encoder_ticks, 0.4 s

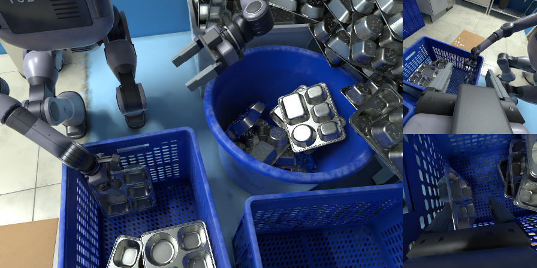R joints 55 -8 -97 35 -92 42 -51, 469 77 289, 5 41 -91, 100 0 5, 84. L joints -50 105 47 88 161 -70 -82, 451 326 730, 17 -87 -47, -98 -19 1, 80. Torso joints 15. Camera 956 228 1210, -55 16 -82, 24 97 3
2671,1956,939,2450,1004,2524,1464,84,1478,3244,2587,3055,3879,1248,1110,80,15

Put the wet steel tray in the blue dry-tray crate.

2757,2038,914,2656,961,2561,1624,84,1478,3244,2587,3055,3879,1248,1110,80,15
